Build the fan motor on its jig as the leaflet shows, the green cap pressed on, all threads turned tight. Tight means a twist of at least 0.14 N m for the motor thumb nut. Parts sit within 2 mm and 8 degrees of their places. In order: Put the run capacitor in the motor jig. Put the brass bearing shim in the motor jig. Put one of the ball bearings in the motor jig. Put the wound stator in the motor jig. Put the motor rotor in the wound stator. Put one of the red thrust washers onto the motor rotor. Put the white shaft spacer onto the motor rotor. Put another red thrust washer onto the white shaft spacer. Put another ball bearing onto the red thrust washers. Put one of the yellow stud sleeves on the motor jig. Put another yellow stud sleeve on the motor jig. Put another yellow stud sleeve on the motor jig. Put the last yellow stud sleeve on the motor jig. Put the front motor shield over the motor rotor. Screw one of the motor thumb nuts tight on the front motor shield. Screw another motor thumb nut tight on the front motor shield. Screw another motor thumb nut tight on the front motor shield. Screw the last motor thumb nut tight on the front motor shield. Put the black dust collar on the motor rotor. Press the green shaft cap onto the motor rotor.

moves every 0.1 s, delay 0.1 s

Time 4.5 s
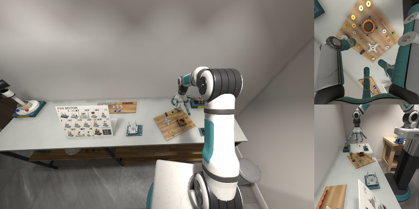C550 R544682401501600499404500472070t500448647i613463629m523531641r477531641l387463629e549557317

R458522532501496501500t500511495m494492494r506492494
R466518526501497500500t500511492m494492497r506492497
R477513518t500510490m494492499r506492499
R489506509t500510491m497495499r503495499
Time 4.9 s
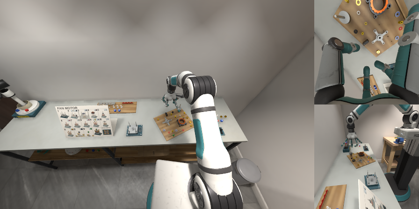C550 R527691414501600499406501466045t500462640i613463629m516522633r484522633l387463629e541572328

R498501502t500510494m498497500r502497500
Rt500509497
Rt500507499m499499500r501499500
Rt500506500
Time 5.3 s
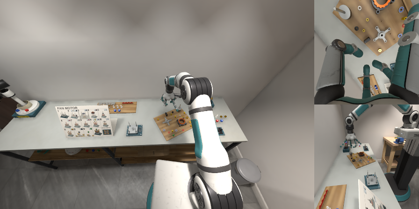C550 R525692416501600500406500466031t500474633i613463629m513518633r487518633l387463629e539575330

Rt500502497i499501501m497495497r503495497l501501501
Rt500501500i500501500m500499500r500499500l501500500
R502498498t500501500i500500499l500500499
Ri501499499m501502501r499502501l499500499
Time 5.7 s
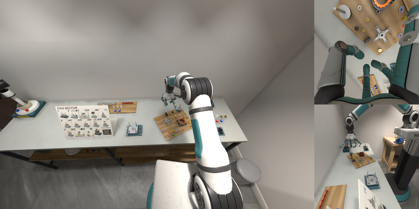C550 R525692416501600500406500466025t500477632i612464630m512516632r488516632l389464630e539575330

hold
Rl499500500
hold
hold
